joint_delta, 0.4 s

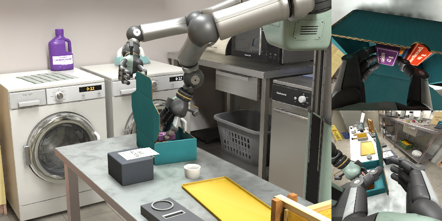R joints 62 41 -66 61 -63 50 105, 622 -142 266, -1 96 -29, 100 3 7, 16, tips 0 -17 145, 23 16 146, 0 16 146, -23 16 146. L joints 75 1 -113 88 -64 -43 102, 510 -52 66, 47 0 -88, -24 96 -13, 41, tips 0 29 145, 23 -28 146, 0 -29 146, -23 -25 146. Torso joints 854. Base. Camera 645 1621 584, -8 -97 -25, -100 9 -1

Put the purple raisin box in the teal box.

R501500499498500502499501t500500500i500500500m500500500r500500500 L480500483477542490469486t500492498i500503499m500508498r500501500 B500500500
